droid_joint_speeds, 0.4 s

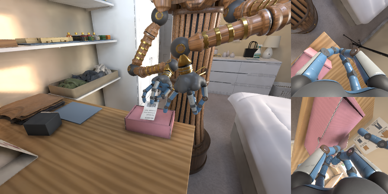R joints 76 31 -130 132 -29 -91 69, 566 -119 893, 81 -16 -57, 56 -12 82, 0, tips 0 -9 178, -21 0 142, -1 7 178, -50 0 179. L joints 25 87 -109 103 81 -91 -5, 605 102 917, -3 32 -95, -7 94 33, 131, tips 0 10 179, 13 -1 181, 0 -140 160, -13 0 181. Torso joints 376. Base. Camera 1193 98 1235, -84 -35 -42, -38 92 -1

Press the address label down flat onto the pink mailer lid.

[0.06, 0.06, -0.19, -0.09, -0.07, 0.08, 0.18, 1.00, 0.000, 0.000, 0.000, 0.000, 0.000, 0.000, 0.000, 0.000, 0.000, 0.000, 0.000, 0.000, -0.49, -0.03, -0.01, -0.51, -0.02, -0.07, -0.34, 0.33, 0.000, 0.000, 0.000, 0.000, 0.000, 0.000, 0.000, 0.000, 0.000, 0.000, 0.000, 0.000, 0.002, 0.000, 0.000, 0.000]
